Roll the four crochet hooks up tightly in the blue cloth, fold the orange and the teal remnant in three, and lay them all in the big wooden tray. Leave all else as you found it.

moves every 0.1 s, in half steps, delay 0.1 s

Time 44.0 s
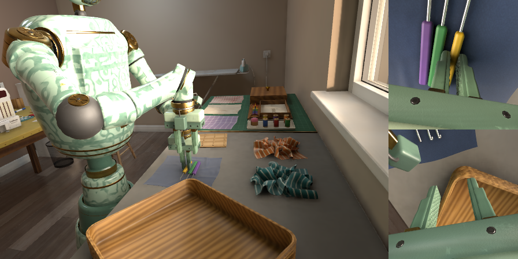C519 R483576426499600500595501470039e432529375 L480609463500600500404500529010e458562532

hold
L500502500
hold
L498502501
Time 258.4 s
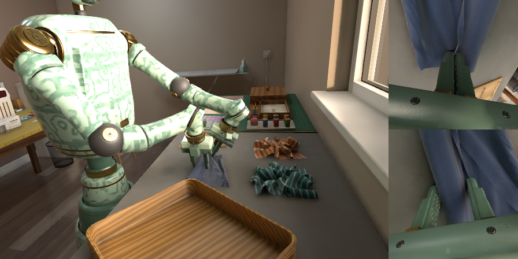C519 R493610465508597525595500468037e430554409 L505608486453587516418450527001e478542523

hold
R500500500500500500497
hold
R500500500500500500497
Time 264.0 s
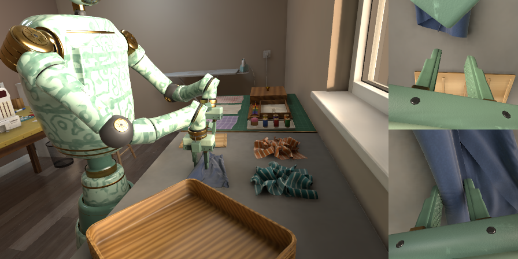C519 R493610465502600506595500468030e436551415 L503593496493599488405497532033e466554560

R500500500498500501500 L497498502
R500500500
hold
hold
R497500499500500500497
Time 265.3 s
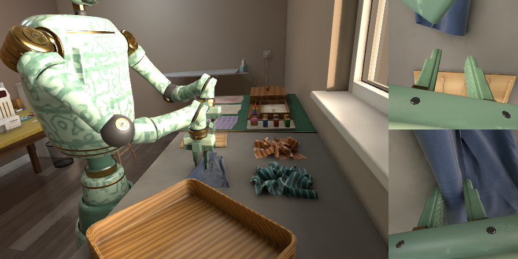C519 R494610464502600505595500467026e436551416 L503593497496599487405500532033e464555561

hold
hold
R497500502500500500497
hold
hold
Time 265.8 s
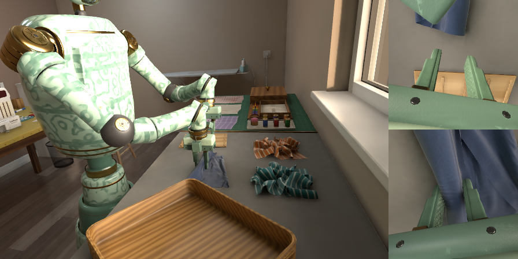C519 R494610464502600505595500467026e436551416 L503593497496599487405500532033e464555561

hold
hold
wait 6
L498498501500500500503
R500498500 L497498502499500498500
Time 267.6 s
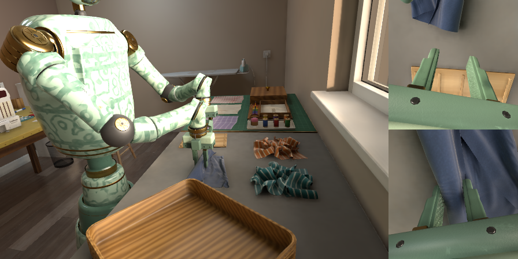C519 R493608465502600505595500467026e436551416 L501592499500599484405505532039e461556566

L494498506498500497500
R498496501
hold
hold
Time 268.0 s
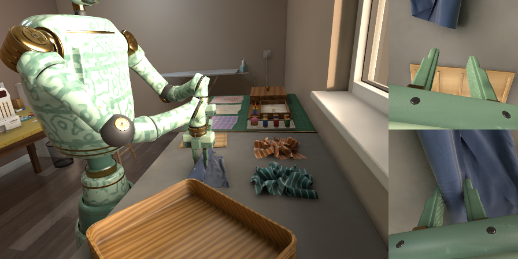C519 R493607464502600505595500467026e436551415 L500592501502599483405507532039e460556568

hold
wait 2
R498492501 L493498504498500497503e488506503
R497484499 L488496507497500495500
R497474499 L481494512495500492500
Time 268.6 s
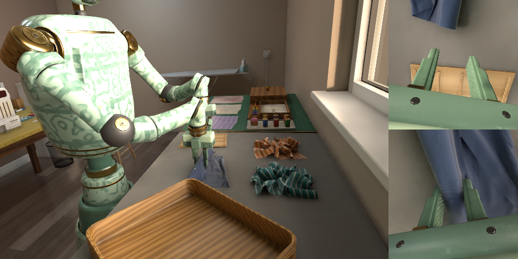C519 R493607465502600505595500467026e436551415 L500592501503598482406508532042e459557568

R496468500 L478494514493500488500
R497464502 L476496515491500489500
R497462502 L478496514491500489503
R496464500 L480496513493500488500
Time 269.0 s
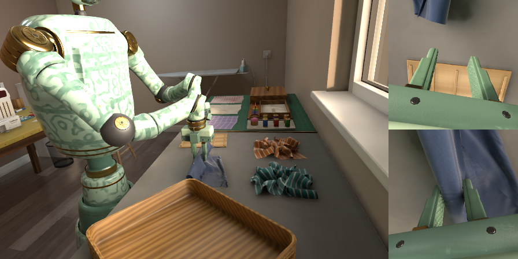C519 R493601465502600505595500467026e437549414 L495591503510597477406517531042e452558574

R496464500 L479498508493500488500
R497464499 L483498506494502490500
R498464501 L483498506495502492500e466504514
R498466501501500502500 L484500505495500492500
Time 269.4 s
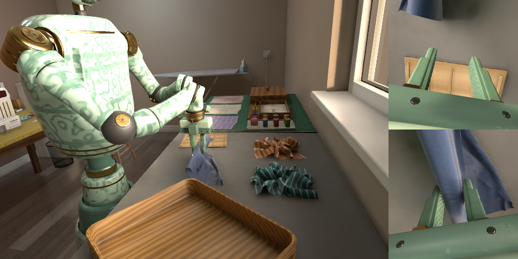C519 R492593465502600505595500468026e439547412 L491590506518594472409526531045e444558580

R496466500 L484500505495500492503
R496464500 L486498504495502492500
R497464502 L486498504495500492500
R497466502 L487500506495500492500
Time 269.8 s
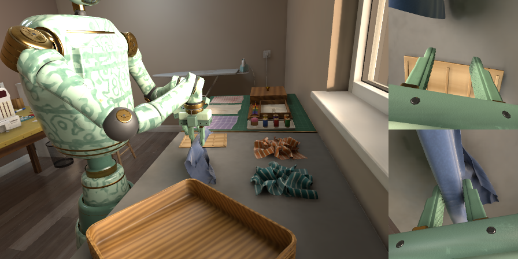C519 R492585465502600505595500468026e441544410 L488590507523592468411533530048e437558583

R498464501 L489500505495502492500
R497468499 L491500501496502493500
R497474499e505490497 L493500500497500495503
R498480501 L496500500497500495500
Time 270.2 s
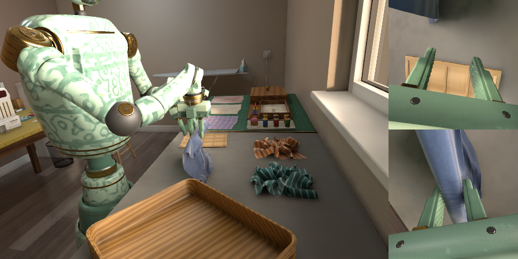C519 R491578465502600505595500468026e444540409 L486590508528589464413540529048e432557586

R498486501 L496500500
R500492500 L498500501499500498500
hold
hold
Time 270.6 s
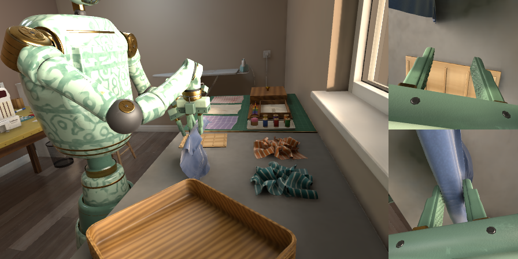C519 R491575465502600505595500468026e445539408 L485590508530588463414542529051e429557587

hold
hold
hold
hold
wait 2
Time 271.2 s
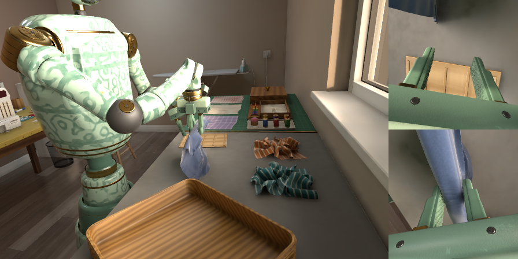C519 R491575465501600505595500468026e445539408 L486590508531588463414542529051e429557587

hold
hold
hold
hold
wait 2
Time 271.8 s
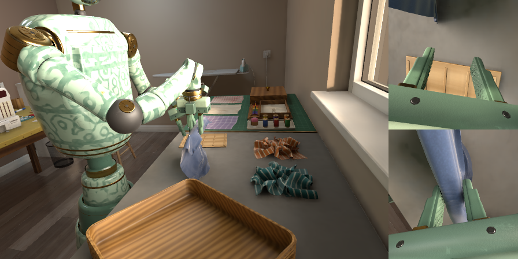C519 R491575465501600505595500468026e445539408 L486590508531588463414542529051e429557587

hold
hold
hold
hold
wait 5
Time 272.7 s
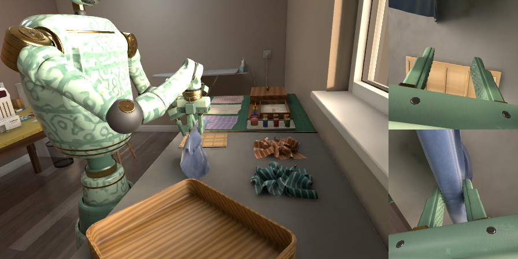C519 R491575465501600505595500468026e445539408 L486590508531588463414542529051e429557587

hold
hold
hold
hold
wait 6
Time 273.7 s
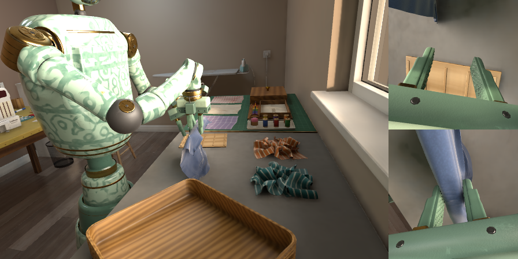C519 R491575465501600505595500468026e445539408 L486590508531588463414542529051e429557587

hold
hold
hold
hold
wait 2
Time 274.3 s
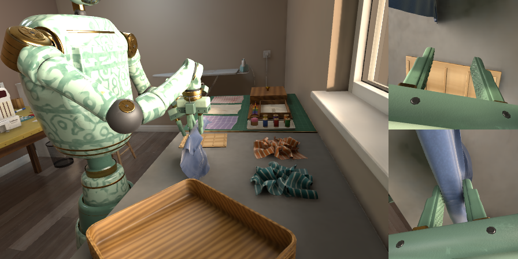C519 R491575465501600505595500468026e445539408 L486590508531588463414542529051e429557587

hold
R508492497
R518484495
R532480491
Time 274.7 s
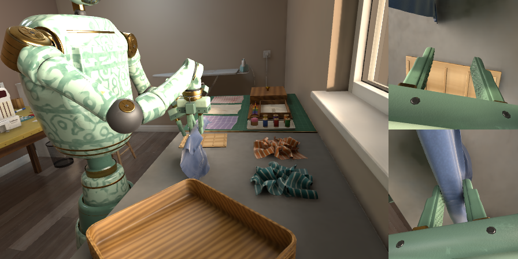C519 R492575465501600505595500468026e445539408 L485590508531588463414542529051e429557587

R544480487
R551490484
R550500482
R525512491
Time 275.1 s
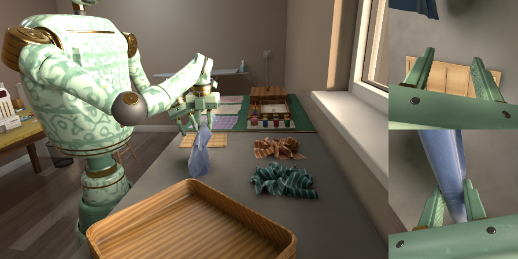C519 R501572462501600505595501468026e449534411 L486590508531588463414542529051e429557587

R498522501501500502500
R473536510503500505500e485528507
R463544512504500510500e480534506 L497500499499500498500
R459546514505500511500 L494500499498500494500
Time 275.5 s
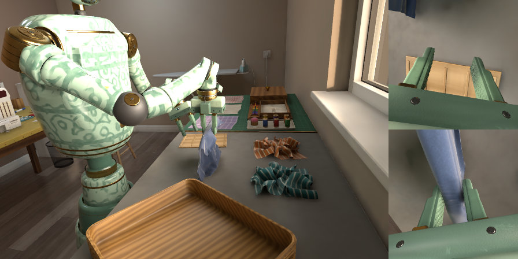C519 R502576462499600506595503468026e448537413 L485590508531588463414542529051e429557587

R459544514505500516500 L492502498498500489500
R461542513506498517500 L488504496497500488500
R463542512506498517500 L484504493497498488500
R467538511506500517500 L489504490497498488500
